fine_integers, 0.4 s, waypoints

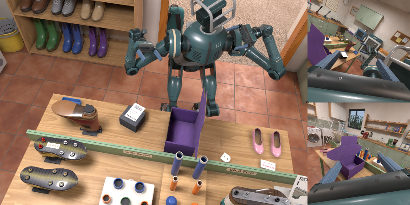R 288 -374 360, 91 41 -7, 40 -82 42, 110. L 255 68 461, 24 -97 -7, -92 -25 30, 110. Base. Camera 1366 -519 1456, -58 9 -81, 9 99 5
28827,-37376,36046,20888,9542,21398,11000,25487,6754,46078,15434,-8685,11342,11000,0,0,0

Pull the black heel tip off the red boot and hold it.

28801,-37424,36037,20885,9535,21415,11000,25450,6696,46097,15435,-8694,11342,11000,-541,-5870,-62
